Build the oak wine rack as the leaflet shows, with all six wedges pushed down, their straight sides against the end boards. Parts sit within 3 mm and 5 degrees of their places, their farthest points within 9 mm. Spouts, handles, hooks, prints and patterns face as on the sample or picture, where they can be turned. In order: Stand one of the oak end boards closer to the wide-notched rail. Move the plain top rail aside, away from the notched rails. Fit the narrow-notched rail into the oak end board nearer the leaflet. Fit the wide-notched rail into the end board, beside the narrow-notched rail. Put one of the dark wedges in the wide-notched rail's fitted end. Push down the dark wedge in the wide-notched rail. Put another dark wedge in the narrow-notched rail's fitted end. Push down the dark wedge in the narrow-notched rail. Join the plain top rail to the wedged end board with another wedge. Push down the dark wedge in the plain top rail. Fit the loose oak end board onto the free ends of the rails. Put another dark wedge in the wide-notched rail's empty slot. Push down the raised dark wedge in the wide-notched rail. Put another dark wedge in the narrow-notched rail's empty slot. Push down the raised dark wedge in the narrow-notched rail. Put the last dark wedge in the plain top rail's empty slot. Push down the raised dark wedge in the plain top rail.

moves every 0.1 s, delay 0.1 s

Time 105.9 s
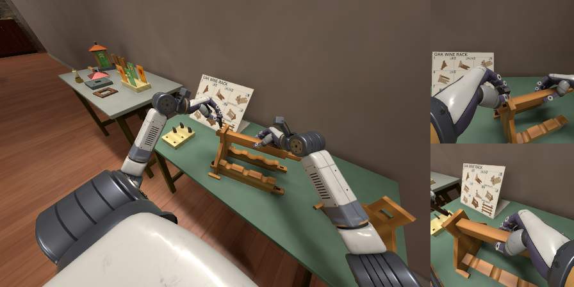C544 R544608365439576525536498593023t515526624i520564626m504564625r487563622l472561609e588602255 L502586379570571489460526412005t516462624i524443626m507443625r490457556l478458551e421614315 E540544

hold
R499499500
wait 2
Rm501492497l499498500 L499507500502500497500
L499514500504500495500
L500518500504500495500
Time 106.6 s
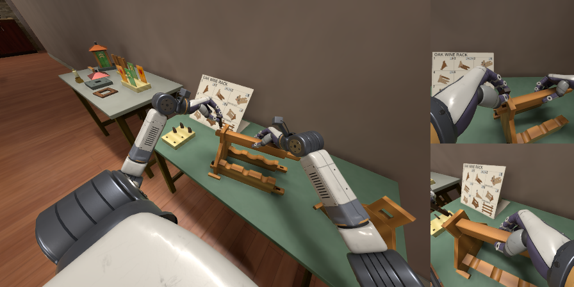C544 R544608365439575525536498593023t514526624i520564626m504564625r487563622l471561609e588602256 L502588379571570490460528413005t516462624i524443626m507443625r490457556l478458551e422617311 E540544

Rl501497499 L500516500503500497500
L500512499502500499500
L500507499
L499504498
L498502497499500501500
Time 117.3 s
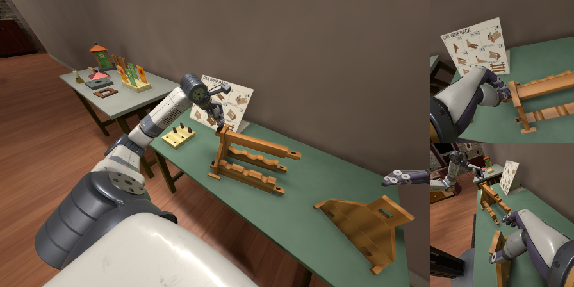C544 R633596295428563472464500593091t515494624i522599626m504600625r488601622l473599605e622579232 L505596383525595484473491404000t516458624i524450625m505447627r490457556l478458551e423592337 E540544

R498513502
R499506503500498500500
hold
hold
hold
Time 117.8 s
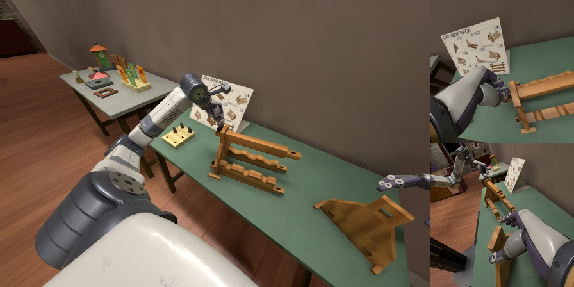C544 R632599295429563469460500592091t515494624i522599626m504600625r488601622l473599605e621579233 L505596383525595484473491404000t516458624i524450625m505447627r490457556l478458551e423592337 E540544

hold
hold
R501503504
R501503505
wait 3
Ri500501500
Rt500499500i500502500r500495500l499500500
Rt500497499i501504499m501503500r500474496l501486504
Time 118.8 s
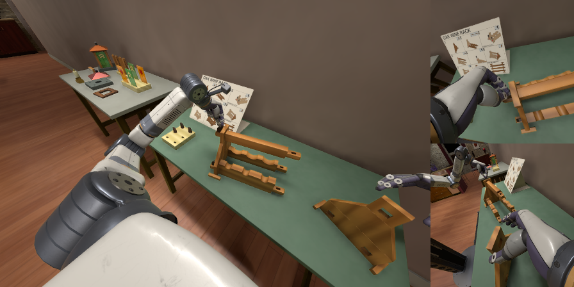C544 R632599295429563469460500592092t515494624i522601626m504600625r488600622l473599605e621578234 L505596383525595484473491404000t516458624i524450625m505447627r490457556l478458551e423592337 E540544

Rt500495499i502504499m502505500r501449477l504457498
Rt501495499i502504499m502506500r502448453l507442474
Rr502468451l505458450
Rm501502500r501490472l502484459
Rl500500480
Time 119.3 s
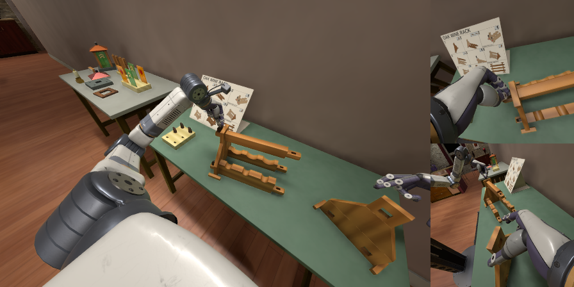C544 R632599295429563469460500592096t515488623i524605625m506606625r490540571l479537566e621579234 L505596383525595484473491404000t516458624i524450625m505447627r490457556l478458551e423592337 E540544

Rr500500498l500502495 Li499505498
R500503502l500501497
R498507501499500500500r501500498l500501497
R495512499r500500498
R493517498r500500498
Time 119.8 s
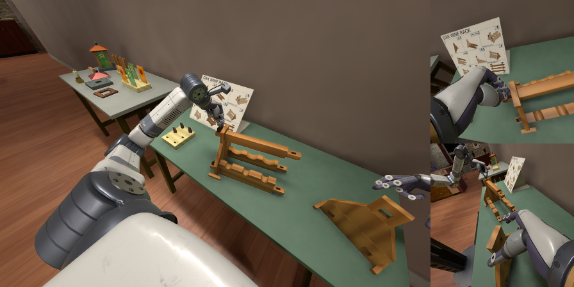C544 R631601295429563469460500592096t515488623i524605625m506606625r490540568l479539560e621581233 L505596383525595484473491404000t516458624i524450625m505447627r490457556l478458551e423592337 E540544

R492518498r500500498e500515486
R493515499
R495511500t500504501i500495501m500495500
hold
Ri500496500
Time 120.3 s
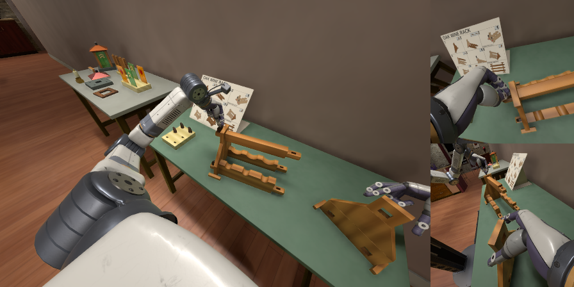C544 R628607293429563469460500592094t516491624i523598627m506603625r490540566l479539559e621586228 L505596383525595484473491404000t516458624i524450625m505447627r490457556l478458551e423592337 E540544

Rt499507501i500501499m500495500
Ri501507498m500495500
Rm500495500
Rt500503500m500495500
Ri500504499m500495500
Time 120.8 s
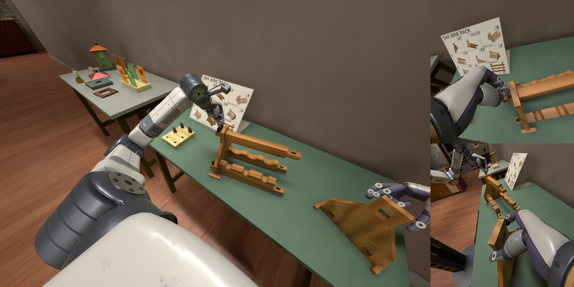C544 R628607293429563469460500592085t515498625i524601626m506596625r490540566l479539559e621586228 L505596383525595484473491404000t516458624i524450625m505447627r490457556l478458551e423592337 E540544

Rt500502499m500495500
Rt500503499m500495500
Rt500503500m500495500
Rt500505500m500495500
Rt500506500m500495500
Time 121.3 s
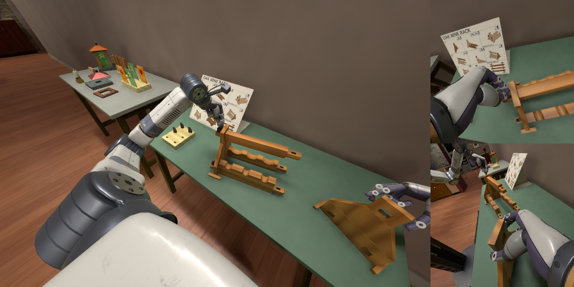C544 R628607293429563469460500592078t515503624i524604625m506589625r490540566l479539559e621586228 L505596383525595484473491404000t516458624i524450625m505447627r490457556l478458551e423592337 E540544

Rm500501500
Rt500505500m500501500
Rt500503500i500499500m500498499
Rt501516500i500492502m500491499r500501498l500500498
Rt502527497i499487503m500485498r500500497
R501499502t502532495i499485503m500483497r500500497l501500497
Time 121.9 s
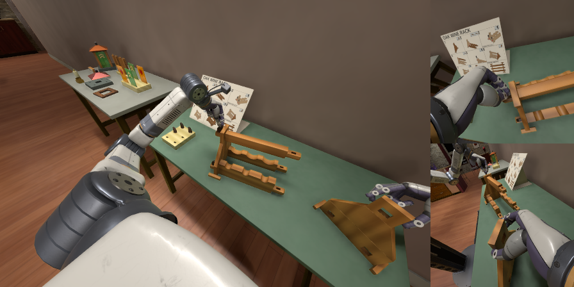C544 R628607293429563469460500592068t515510625i523596627m506589625r490540565l478539558e621586228 L505596383525595484473491404000t516458624i524450625m505447627r490457556l478458551e423592337 E540544

R501492503i499489502m500480497r500500497e503494497
R500486505500501500500t502530494m499478496r500500497l501501498e505492496
R497485509500503500500i500492501r500500497l501501498e504494496
R493489516500507500500m500479496r500500497l500500498
R487494525499513500500t502531494r500500497l500500498
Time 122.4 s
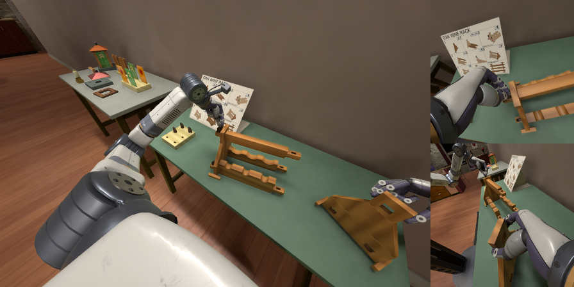C544 R627603296428563472464500593065t515511625i523592628m505589625r490540560l479540554e622585226 L505596383525595484473491404000t516458624i524450625m505447627r490457556l478458551e422592337 E540544

R481498535500519501500
R474500544500524501500i500494501r500501498l500501498
R471500550500526500500
R470499554500526500500e487523500
R470499556500525500500r499501499l500501499
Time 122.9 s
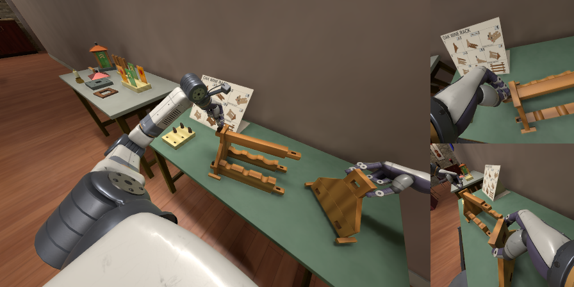C544 R614602318422563501502501600065t514511625i523593628m506589625r490541558l479541552e618595223 L505596383525596484473491404000t516458624i524450625m505447627r490457556l478458551e422592337 E540544

R468498556500524500500
R465498551500522500500
R463498543501519500500t503531494r500501499
R466499532501515500500
R472503522500510500500
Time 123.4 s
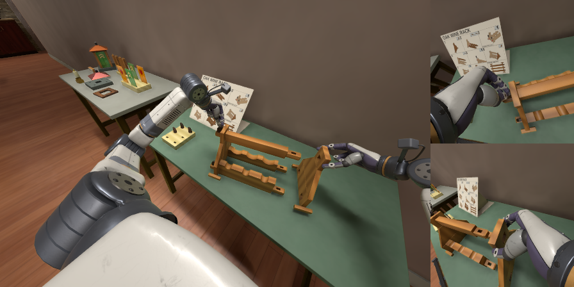C544 R597601340427563528536500593065t514511625i523593628m506589625r490542557l478542551e612601228 L505596383525595484473491404000t516458624i524450625m505447627r490457556l478458551e422592337 E540544

R481508513500506500500
R489513508
R494513505
R497509504
hold
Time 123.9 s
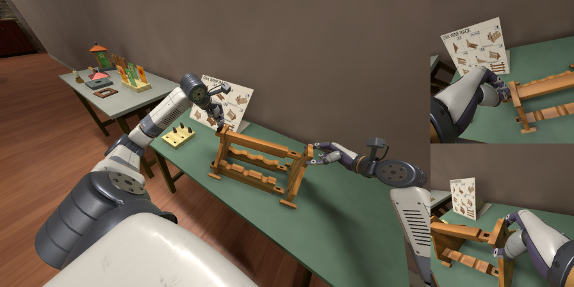C544 R591606344429563532541500591065t514511625i523593628m506589625r490542556l478542551e609605229 L505596383525595484473491404000t516458624i524450625m505447627r490457556l478458551e422592337 E540544

hold
hold
hold
R498503503500500501500
R495505504500499502500
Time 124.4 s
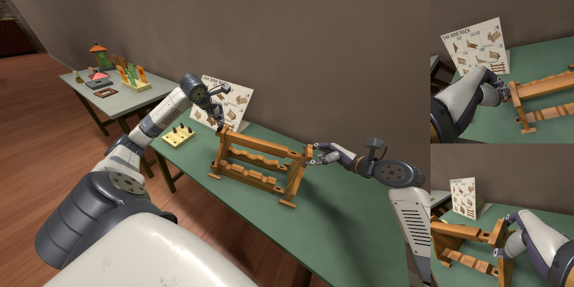C544 R591606344429562532541500591065t514511625i523593628m506589625r490542556l478542551e609605229 L505596383525595484473491404000t516458624i524450625m505447627r490457556l478458551e422592337 E540544

R494505504
R494503504
R495503504
R496503504
R498502504
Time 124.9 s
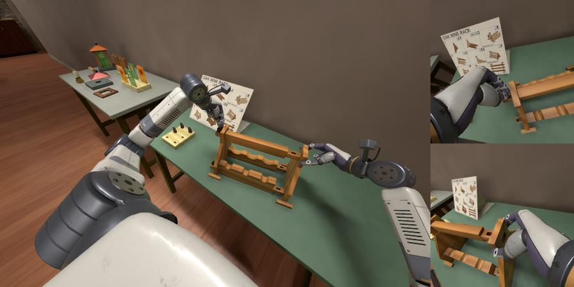C544 R588607345427561531540501592065t514511625i523593628m506589625r490542556l478542551e607606230 L505596383525595484473491404000t516458624i524450625m505447627r490457556l478458551e422592337 E540544

hold
hold
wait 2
R502503502t502516498i500497500m500490499
R504504501t499500500i500499500m500499500
Rt500498500i500502500m500502500
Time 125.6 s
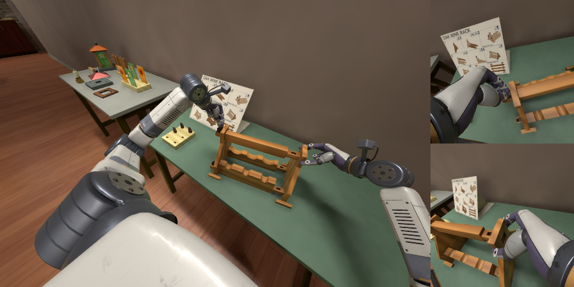C544 R588608345427561531540500592066t515509624i523592628m506589625r490542556l478542551e607606230 L505596383525595484473491404000t516458624i524450625m505447627r490457556l478458551e423592337 E540544

Rt500496500i500504500m500504500
Rt500486499i500506499m500510500r500499502l500499501
R500501503t500489499i500506498m500505500r500500503l500500503
R503495501t500488499i500509497m500506500r500499503l500498505
R507488499t500506500i500502498m500495500r500499508l501498507
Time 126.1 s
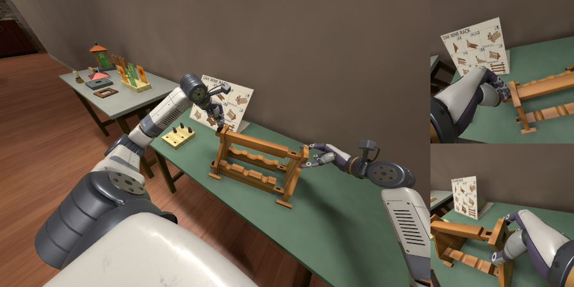C544 R589607345427561531540501592087t515496624i523598627m506597625r490541559l478541554e608606230 L505596383525595484473491404000t516458624i524450625m505447627r490457556l478458551e423592337 E540544

R511483498i500494499
R511484499t500507501m500495500
R510493499t500503500m500496500
R509505499500501500500t500505500i501506499m500498500
R511517498500502500500t501515500i500501501m500493500r500500498l500500499
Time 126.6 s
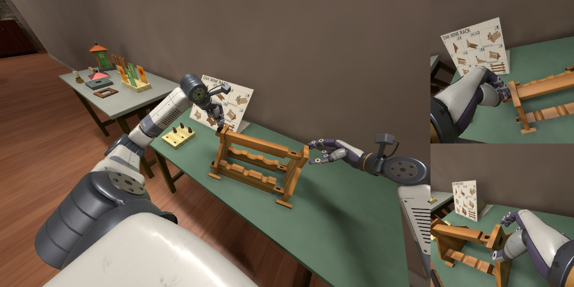C544 R594602343428561532540501592073t515504624i523594626m506591625r490540566l479539559e610603229 L505596383525595484473491404000t516458624i524450625m505447627r490457556l478458551e423592337 E540544

R512527497t500503500i500498500m500498500r500500501l501500500
R513541496499502500500t500510500i500490500m500494499r500500498l500500498
R513552497500503500500t500492500i500496499m500502500r500500501l500500501
R508561498500503500500e489518487
R503563501500503499500t500491500
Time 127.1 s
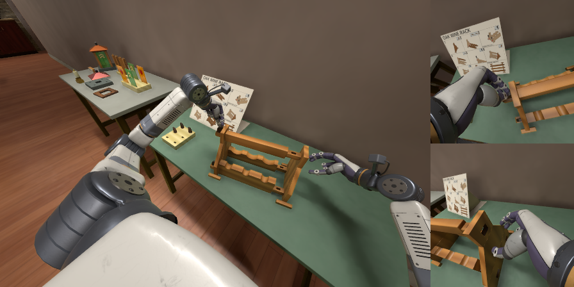C544 R599622340429561535544500590066t515508625i523589625m506588625r490540565l478539559e607610223 L505596383525595484473491404000t516458624i524450625m505447627r490457556l478458551e422592337 E540544

R498556503
R494548504500502500500
R490535506
R486525508
R486514509
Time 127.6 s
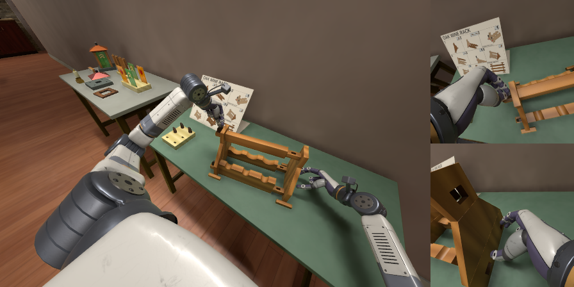C544 R596643342430561537546500589070t515504625i523590625m506589625r490540566l478539560e599617223 L505596383525595484473491404000t516458624i524450625m505447627r490457556l478458551e422592337 E540544

R486508508
R490503507
R491502507
hold
R497502504i501499500
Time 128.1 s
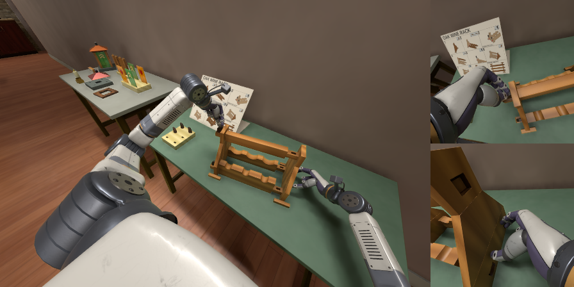C544 R591645344430561537546500589071t515504625i523590625m506589625r490540566l478539560e597618225 L505596383525595484473491404000t516458624i524450625m505447627r490457556l478458551e422592337 E540544

hold
hold
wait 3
R500502501
hold
hold
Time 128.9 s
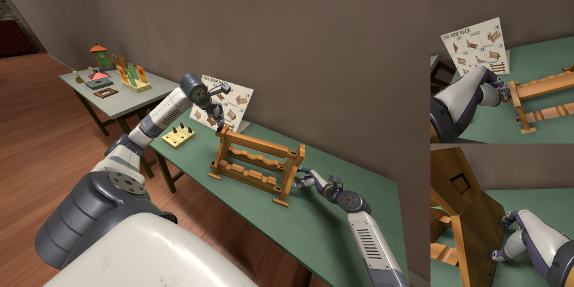C544 R590645344430561537546500589070t515504625i524589625m506589625r490540566l478539560e597618224 L505596383525595484473491404000t516458624i524450625m505447627r490457556l478458551e422592337 E540544

R501501502
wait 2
R495502504
R490502506
R485502508
R483502509
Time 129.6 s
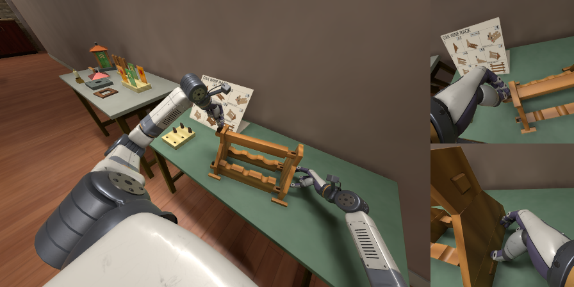C544 R587645345430562537546500589070t514504625i524589625m506589625r490540566l478539560e596619225 L505596383525595484473491404000t516458624i524450625m505447627r490457556l478458551e422592337 E540544

R484501509
R486501509i499500500
R490501507
R492502506
hold
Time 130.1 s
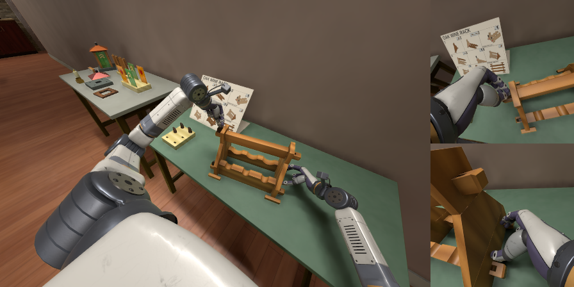C544 R582645348430562537547500589071t514504625i523589625m506589625r490540566l478539560e594620227 L505596383525595484473491404000t516458624i524450625m505447627r490457556l478458551e422592337 E540544

Rt502501500
Ri501500501
hold
Ri502500500
hold
Rt503501500
R501500502t503495500i502505500m500505500 L501510500t500489496i498503499m500509496r500500501l500500501
R507498499t503494500i502506500 L501504500t499500499i499495500m501500498r500501502l501501503
R511493497t502493500i501506500 L499496501t499512500i501488500m501490498r500502505l501502506
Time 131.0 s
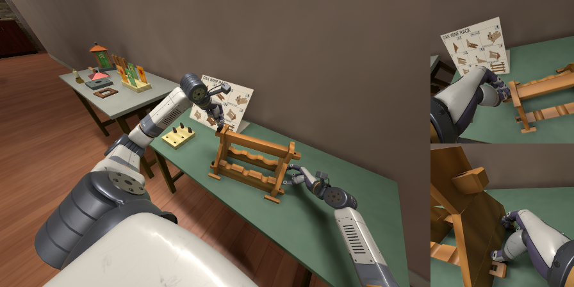C544 R582645347430561537546500589077t516501624i525594625m506593625r490540566l478539560e594619226 L505596383525596483473490404000t516458624i523448625m506447627r490457557l478458552e423592336 E540544

R513486496t500497500i499501500 L495488502499499501500t499516501i501487501m500489499r500502508l501502507
R510475496t498500500 L493484501500500500500t499516501i500488501m500487500r500502507
R506464497 L496486498501502498500t499508500l500501504
R502454499 L501493496502504495500r500500502l500500501
R500446500i500499500 L506500494503507492500l500500501
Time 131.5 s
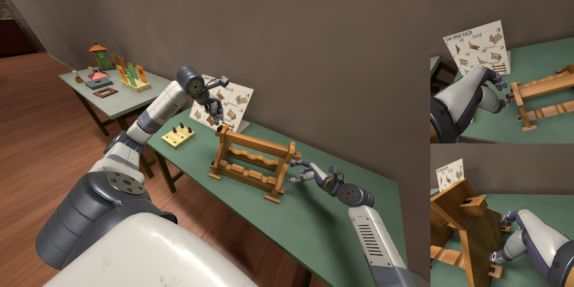C544 R586630346430561537547500588081t515498624i524595625m506594625r490540566l478539560e599616225 L504591382526595483471492405026t515474624i524434626m506433625r490460565l479461559e422590337 E540544

R499446500t500501500 L510504492504510489500r500500501
R498450500e515482507 L513505489505513487500
R498461500e512484508 L517505487506514485500
R497473502 L520504485506515484500
R497485503 L519505486505514485500
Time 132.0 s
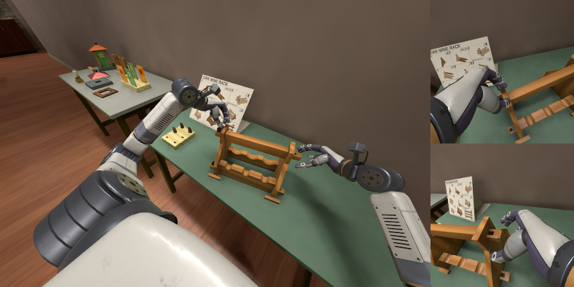C544 R585608346430562537547500588080t515499624i524594625m506594625r490540566l478539560e605608228 L512592376544588484451509414027t515474624i523433626m506432625r490460566l479461560e419600329 E540544

L515508489504512487500
L510514492503510489500
L504520496503508491500
L499522499503506493500
L497520501502504495500
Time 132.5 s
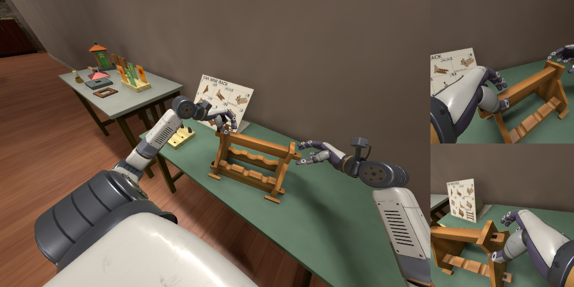C544 R585606346430562537546500589080t515499624i524594625m506594625r490540566l478539560e605608229 L516599373556581481440524424027t515474624i523433626m506432625r490460566l479461560e420610319 E540544

L497515501501503497500
hold
R500501501 Ll500501500
hold
hold
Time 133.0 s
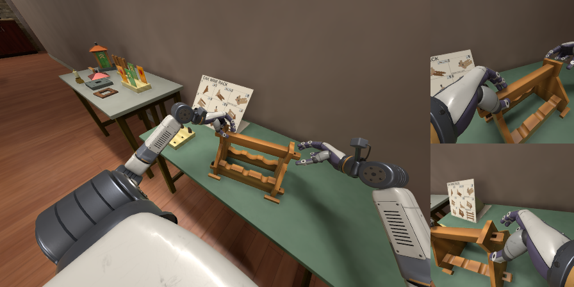C544 R585606346430561537546500589080t515499624i524594625m506594625r490540566l478539560e605608230 L515601373557580482438528427027t515474624i523433626m506432625r490460565l479461559e419612318 E540544

hold
Ll499500501
R499500502
Lr499500502
R499500502
Lr499501502
hold
Lr500501502
R500500502
R500496502e500495500 L500504501l501501501e502500496
R500488502e500487500 L500496501e502492496
R500479502e500479501 L500486501e502483497
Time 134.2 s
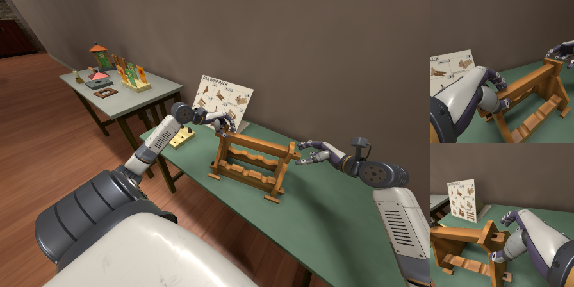C544 R584606346430561537546500589080t515499624i524594625m506594625r490540566l478539560e605607230 L515602373557580482438527426027t515474624i523433626m506432625r490460566l479461560e420611317 E540544

R499473500e501475501 L500475500l500499499e501477500
R500471499e501474501 L500471499r500499499l500499499e501475502
R500474499e501475501 L500472500e500475502
R500478500e500477500 L500477501e500477500
R500484500e499479499 L500483501e500480497
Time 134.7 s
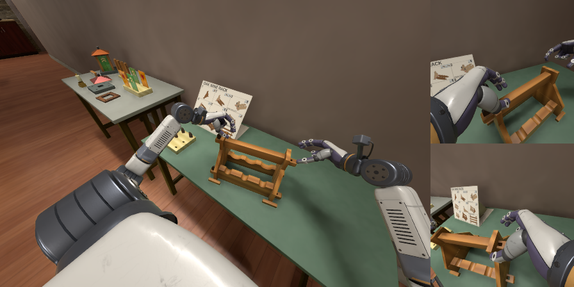C544 R584604346430562537546500589080t515499624i524594625m506594625r490540566l478539560e606606230 L515601373558579480438526426027t515474624i523433626m506432625r490460566l479461560e420611317 E540544

R500492500e498487499 L500491500e500487496
hold
hold
hold
hold
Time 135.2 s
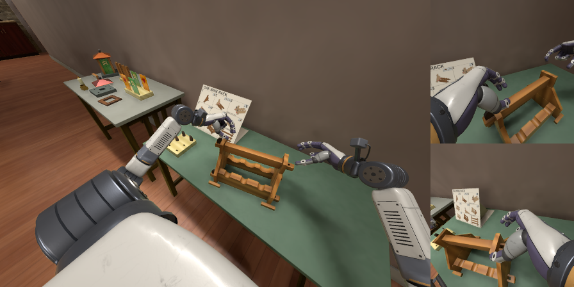C544 R584606346430562536546500589080t515499624i524594625m506594625r490540566l478539560e605608229 L515603373558579480438526426027t515474624i523433626m506432625r490460566l479461560e420613316 E540544

R500499500 L500500500
B500502502
B500509509
B500521520
B500533532
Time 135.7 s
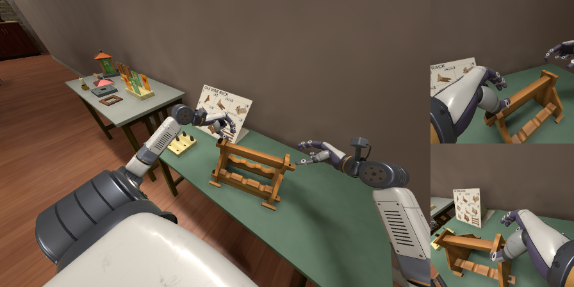C544 R584606346430561537546500589080t515499624i524594625m506594625r490540566l478539560e603608232 L515603373557580480438526426027t515474624i523433626m506432625r490460566l479461560e417613318 E540544

R495500504499500499500 B500543542
B502552550
B504558556
B507563560
B510565563
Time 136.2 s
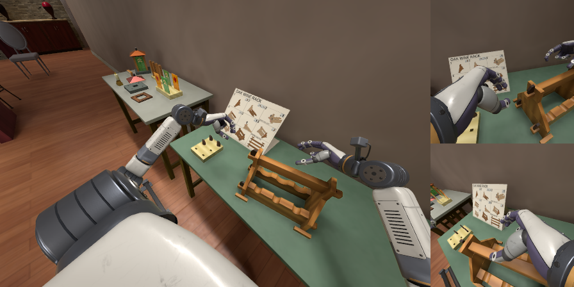C544 R584606346430562536546500589080t515499624i524594625m506594625r490540566l478539560e603608235 L515603373558579480438526426027t515474624i523433626m506432625r490460566l479461560e415613318 E540544

B513564562
B515560560
B516554555
B517548549
B516539541
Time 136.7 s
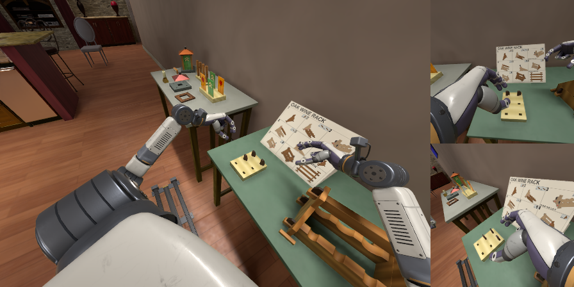C544 R585606346430562536546501589080t515499624i524594625m506594625r490540566l478539560e605607233 L516603373558579480438526426027t515474624i523433626m506432625r490460566l479461560e418613317 E540544

R501500499 B513529532
B509519521
B504508509
hold
hold
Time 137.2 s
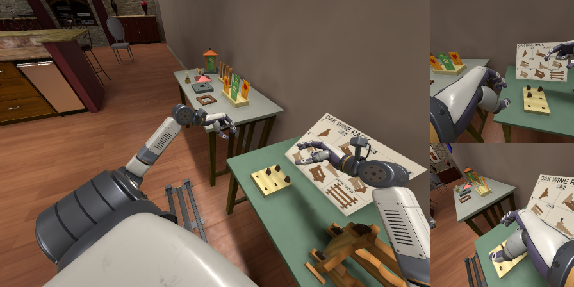C544 R585606346431562536546501589080t515499624i524594625m506594625r490540566l478539560e606607228 L516603373558579480438526426027t515474624i523433626m506432625r490460566l479461560e421613315 E540544

hold
hold
hold
hold
hold
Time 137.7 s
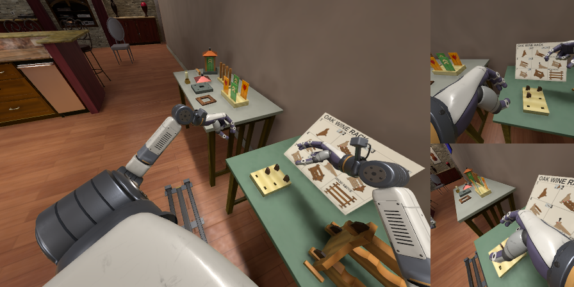C544 R585606346430562536546500589080t515499624i524594625m506594625r490540566l478539560e606608229 L516603373558579480438526426027t515474624i523433626m506432625r490460566l479461560e420613316 E540544

hold
hold
hold
hold
E488500
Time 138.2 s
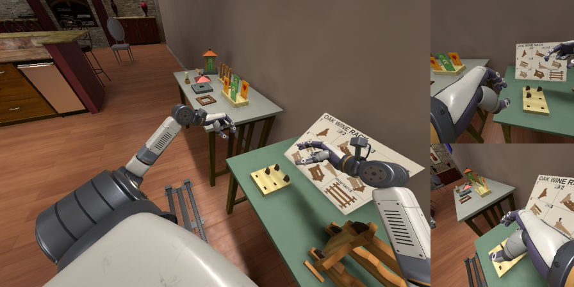C544 R585606346430562536546500589080t515499624i524594625m506594625r490540566l478539560e606608229 L516603373558579480438526426027t515474624i523433626m506432625r490460566l479461560e420613316 E540544

E463500
E430500
E397500
E372500
E358500
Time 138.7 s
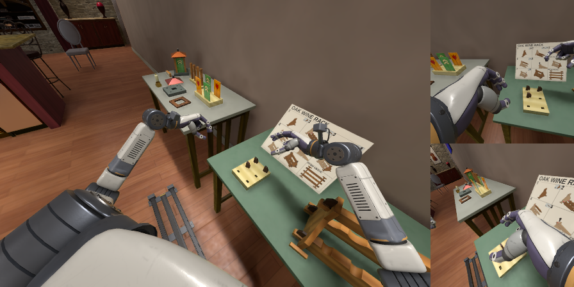C544 R545606366423562513517500598080t515499624i524594625m506594625r490540566l478539560e601608261 L471603371561579499464526411027t515474624i523433626m506432625r490460566l479461560e398613288 E522544

E357500
E369500
E394500
E427500
hold
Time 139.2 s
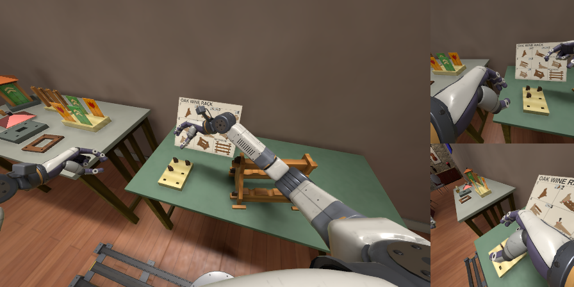C544 R448606363432562461450500587080t515499624i524594625m506594625r490540566l478539560e558608318 L388603319548579538530526408027t515474624i523433626m506432625r490460566l479461560e385613208 E482544

hold
hold
hold
hold
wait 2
R500503500500504499500t500512500i500488500m500488500
